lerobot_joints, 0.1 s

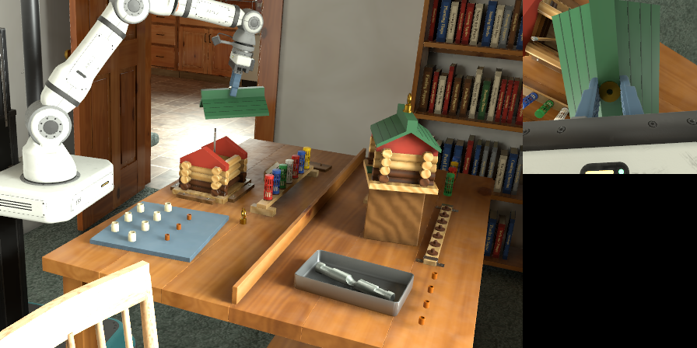R joints -39 30 72 3 89 13, 489 365 281, -17 -7 -98, -44 90 1, 24. Torso joints 417. Base. Camera 1018 -1492 654, -21 93 -32, 97 24 6
{"j1.pos": -39.2, "j2.pos": 29.9, "j3.pos": 71.7, "j4.pos": 3.1, "j5.pos": 88.6, "j6.pos": 12.9, "grip.pos": 22, "t1.pos": 416.6, "forward.pos": 0.0, "left.pos": 0.0, "turn_left.pos": 0.0}

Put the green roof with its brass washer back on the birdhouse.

{"j1.pos": -38.2, "j2.pos": 27.4, "j3.pos": 74.7, "j4.pos": 0.8, "j5.pos": 88.5, "j6.pos": 2.5, "grip.pos": 0, "t1.pos": 416.7, "forward.pos": 0.1, "left.pos": 0.0, "turn_left.pos": 0.0}
